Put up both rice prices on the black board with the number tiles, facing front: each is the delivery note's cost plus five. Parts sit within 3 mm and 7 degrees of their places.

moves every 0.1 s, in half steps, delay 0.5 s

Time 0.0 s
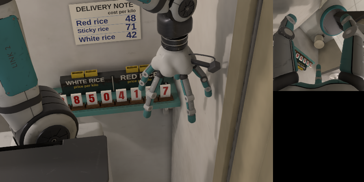C538 R516640424500600500401500490158t500410647i585472647m553573647r447573647l415472647e440530376

hold
R498500507502502499500t500504500i496501500m498497500r502497500l504501500
R495502515506508498500t500507500i493502500m496494500r504494500l507502500
R491506527509514497500t500510500i491503500m494492500r506492500l509503500
R486508539513518495500t500510500i491503500m494492500r506492500l509503500
R483510553519522495500t500509500i490503500m494492500r506492500l510503500
R482512562524526496500t500506500i490504500m494491500r506491500l510504500
R481512566524528496500t500505500i490504500m494491500r506491500l510504500
R483512570526528497500t500505500i490504500m494491500r506491500l510504500
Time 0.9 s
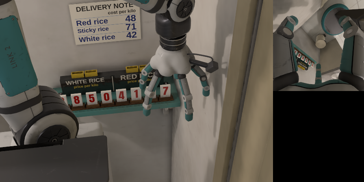C538 R515641427502600504400502496149t500417647i578474647m549567647r451567647l422474647e439530375

R483514572527526499500t500506500i490503500m493491500r506491500l510503500
R486514573527526499500t500507500i489503500m493491500r507491500l511503500
R487514575527528499500t500508500i489503500m493491500r507491500l511503500
R487516577527528499500t500509500i489503500m493491500r507491500l511503500
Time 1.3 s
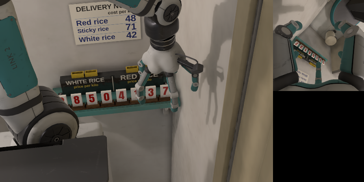C538 R511643440507598518401505515126t500427647i567479647m541556647r459556647l433479647e438530374

R491518580527526499500t500509500i489504500m493491500r507491500l511504500
R491522582529526498500t500509500i495502500m497496500r503496500l505502500
R492526584528528496500t500509500i495502500m497496500r503496500l505502500
R493532586526528497500t500509500
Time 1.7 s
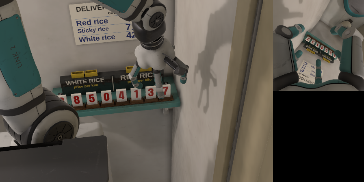C538 R508646457514593535407501536103t500435647i554482647m533546647r466546647l446482647e441530375

R493540587524528496500t500505500
R493548587523528492500t500506500
R492558584520530491500t500504499i494502499m497495499r504495499l506502499
R490572578516530490500t500508498i489504497m493490497r507490497l511504497
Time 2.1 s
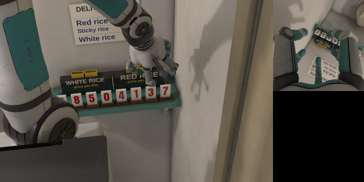C538 R506650473523585547414494551085t500445647i546485647m528539647r472539647l454485647e446530380

R490586567512530491500t500501500i500500499m500500499r500500499l500500499
R488594555511532494500i504499500m502503500r498503500l496499500
R486594543509532501500i506498501l494498501
R484592533509534507500m502503501r498503501
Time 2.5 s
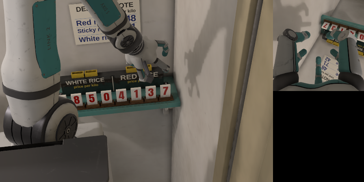C538 R505662494540574554429487569074t500454647i542486647m526536647r474536647l458486647e457534404

R485576524508530510500
R489554517507524512500
R493534509506516511500
R495520504505510509500
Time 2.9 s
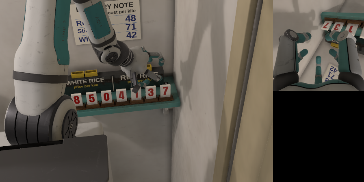C538 R503679506554569549444485582070t500456647i541487646m525534646r475534646l459487646e459543426

R499508503
R500502500501502502500
hold
hold
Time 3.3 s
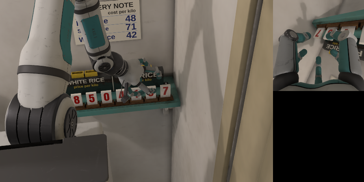C538 R501695511558571541465476591073t500455647i542487646m526536647r474536647l458487646e457557444

hold
hold
hold
R503496497
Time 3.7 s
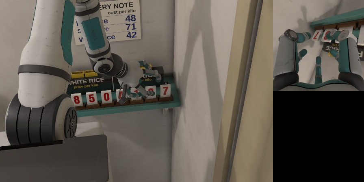C538 R500696511557571540468474591073t500455647i542487646m526536647r474536647l458487646e457558445

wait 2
Rt500502500i502499501m499498500r501498500l501500501
Rt500513502i518494501l505501500
Rt500512503
Rt500513502i518494500
Rt500518498i518494498l502501500
Rt500516497i518494497
Ri518494496
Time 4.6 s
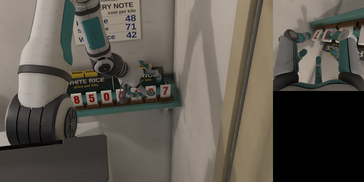C538 R500696511557571540468474591073t500456647i543486646m526536647r474536647l458486646e457558444

Ri518494495
Ri518494494
Ri517494493
Ri514495494
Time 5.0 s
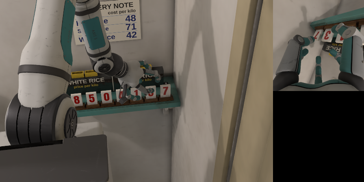C538 R500696511557571540468474591059t500473649i563480647m525535647r475535647l462488646e457558444

Ri511497495
Ri508498496
Ri507498496
Ri506498497
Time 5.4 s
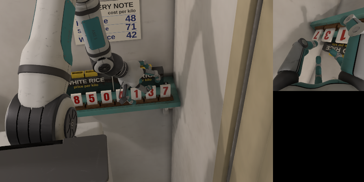C538 R500696511557571540468474591052t500484647i588471641m525535647r475534647l463488646e457558444

Ri505498497
Ri505498497
Ri505498497
hold
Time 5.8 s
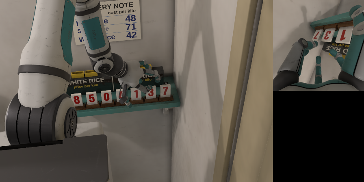C538 R500696511557571540468474591052t500484647i602467635m525535647r475534647l463488646e457558444

R504500505
R507504514i501500499
R511512526
R512520534
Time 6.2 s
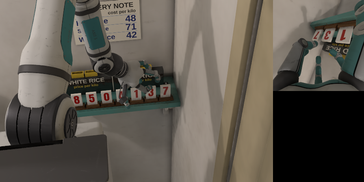C538 R500696511557571540468474591052t500484647i608465632m525535647r475534647l463488646e457558444

R510534528
R505546515
R503548503
R502544499
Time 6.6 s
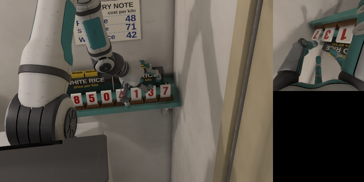C538 R501696514557571540468474591052t500484647i611464629m525534647r475534647l463488646e458559445

R501534497
R499522498
R499510498
hold
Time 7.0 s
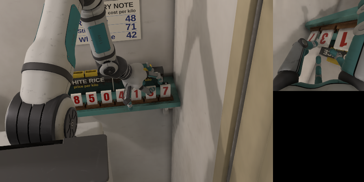C538 R503706519557571540468474591052t500484646i611464630m525534647r475534647l463488646e460569452

hold
Rt500507500m495494500r505494500
Rt500521491m495494502r505494502
Rt500522489m495494502r505494502
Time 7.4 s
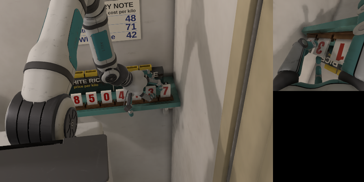C538 R503712519557571540468474591052t500484646i611464630m525534647r475534647l463488646e460573455

Rm495494501r505494501
Rm495493501r505493501
Rt500503498m494492500r506492500
Rt500501500m494491499r504492500
Rt500501501m493489497r505490499
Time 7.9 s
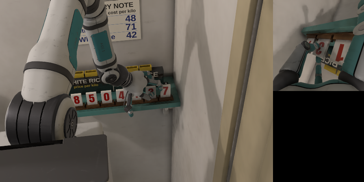C538 R503712519557571540468474591036t500497642i611464630m522530648r478530648l463488646e460573455

Rt500500502m493488496r505489498
Rt500500502m494489496
Rm495490496r504492497
Rt500502500r503492497
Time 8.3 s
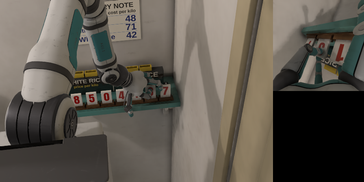C538 R503712519557571540468474591027t500505637i611464630m516524650r483525650l463488646e460573455

R501498497
R501490497
R502478499
R502460499
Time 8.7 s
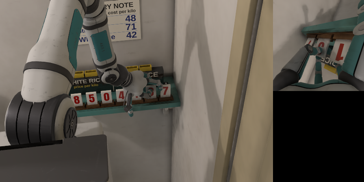C538 R503712519557571540468474591022t500504640i611464630m515522650r484522651l463488646e460573455

R500444500
R499428503
R499418509
R496420523
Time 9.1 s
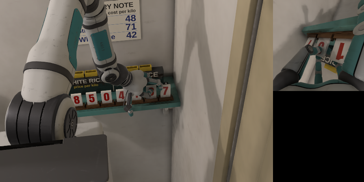C538 R503710519557571540468474591022t500503642i611464630m515522650r484522651l463488646e460571454

R492432537
R489450553
R488464566
R487480569
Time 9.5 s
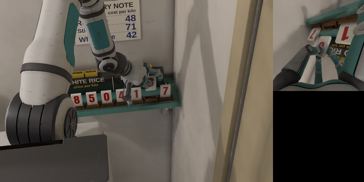C538 R503698520557571540468474591021t500502642i611464630m515522650r484522651l463488646e459564449

R488490562
R491496546
R494498530
R498498511
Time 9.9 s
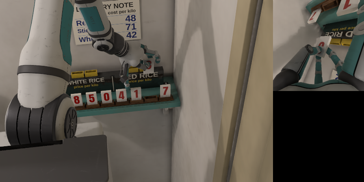C538 R501685529557571540468474591021t500502642i611464630m515522650r484522651l463488646e457557444

hold
hold
hold
R499504498497506499500
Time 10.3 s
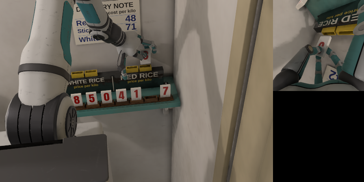C538 R499683542557571540468474591021t500502642i611464630m515522650r484522651l463488646e455562448

R499512496497512497500
R497514497
R499510496
R501506496
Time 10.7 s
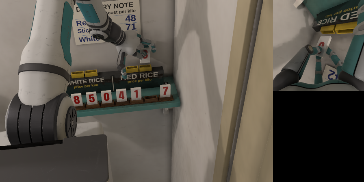C538 R499683543557571540468474591021t500502642i611464630m515522650r484522651l463488646e455563449

R501508496
R501510497
R502512499
R502514499
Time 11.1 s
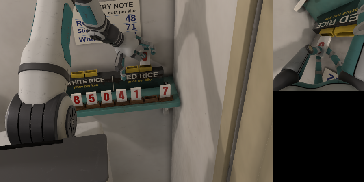C538 R498685543560571536473476593021t500502642i611464630m515522650r484522651l463488646e454565451

R501514497
R501512497
R501510497
R501506497
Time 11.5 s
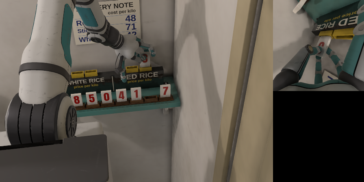C538 R498688542560571536473476593021t500502642i611464630m515522650r484522651l463488646e454567452

hold
hold
Rt500489501m505507500r494508500
Rm505506499r495507499
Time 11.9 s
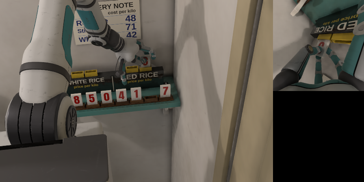C538 R498691543560571536473476593021t500502642i611464630m515522650r484522651l463488646e454569453

Rt500489500m505506499
Rt500491502m505507499r495507499
Rt500493503m505507499r495506498
Rm505507499r496506498
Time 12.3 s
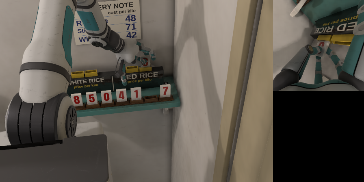C538 R498691542560571536473476593021t500502642i611464630m515522650r484522651l463488646e454569454

R499498498t500497503m504504499r498503498
hold
Rt500499501m501501499r500501499
hold
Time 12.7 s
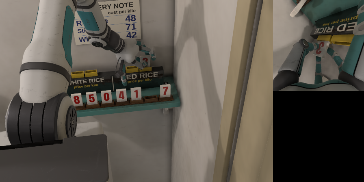C538 R498692542560571536473476593043t500487644i611464630m521530648r477531649l463488646e454569454

hold
hold
hold
hold
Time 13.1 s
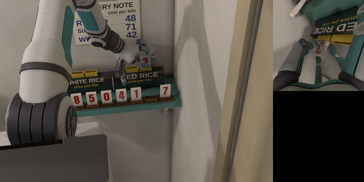C538 R498692543560571536473476593051t500484647i611464630m525534647r475534647l463488646e454569454

R497488497
R488474496
R478458493
R471450489
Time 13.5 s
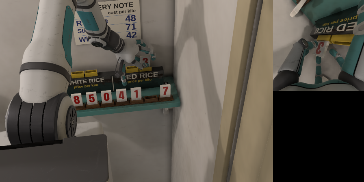C538 R498692543560571536473476593051t500484647i611464630m525534647r475535647l463488646e454569454

R464454477
R456466461
R448484444
R443498429501498502500
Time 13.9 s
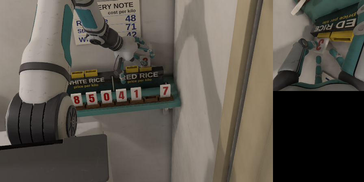C538 R496687542560571536473476593051t500484647i611464630m525534647r475535647l463488646e452566451

R435510426
R429520432501498502500
R421530446499496503500
R415538459499496503500
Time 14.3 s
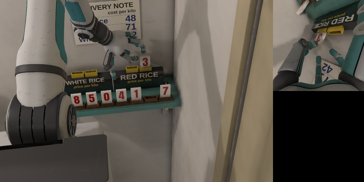C538 R486680534560571536473476593051t500484647i611464630m525534647r475535647l463488646e447558445

R414544467501498502500
R418546472501498502500
R429548479
R443546484
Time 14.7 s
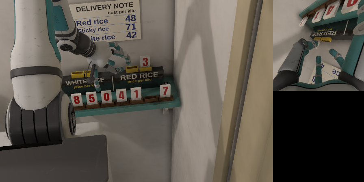C538 R472683521559571538471475592051t500484647i611464630m525534647r475535647l463488646e442554441

R464538490
R481526494
R492512496
hold
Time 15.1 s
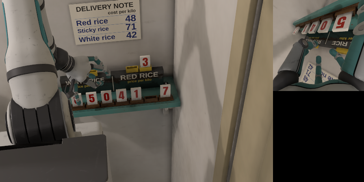C538 R452694515557572539469474592051t500484647i611464630m525534647r475535647l463488646e429559444

hold
hold
R504510499501498502500
R504524499
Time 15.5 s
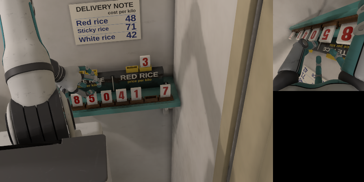C538 R446700513557572539469474592051t500484647i611464630m525534647r475535647l463488646e424563446

R503540497501498502500
R502546499
R501538497
R501524497
R503510497
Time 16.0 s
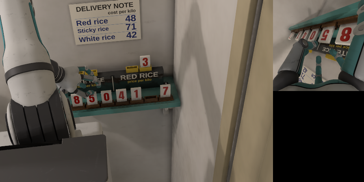C538 R446702513556573540469474591051t500484647i611464630m525534647r475535647l463488646e424565448

R503502497
hold
hold
Rt500521491m496494502r504493502
